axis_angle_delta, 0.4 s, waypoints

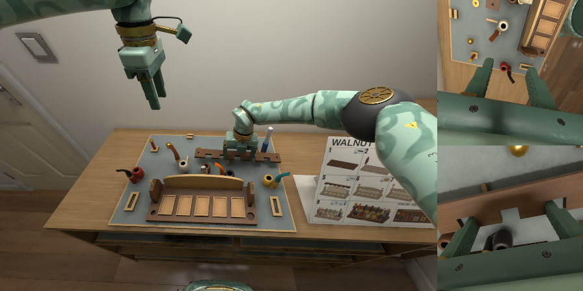R 552 -61 70, 0 4 -100, -1 -100 -4, 94. L 498 165 365, 0 0 -100, -100 -1 0, 48. Base. Camera 145 3 578, 68 2 -73, 3 -100 0

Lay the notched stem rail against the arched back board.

right position: -1.8 1.4 9.0; rotation: -0.38 0.03 -0.93 0.5; gripper: 8.4
left position: 2.0 -0.8 -4.6; rotation: -0.17 -0.06 0.98 6.8
base: 0.0 0.0 0.0
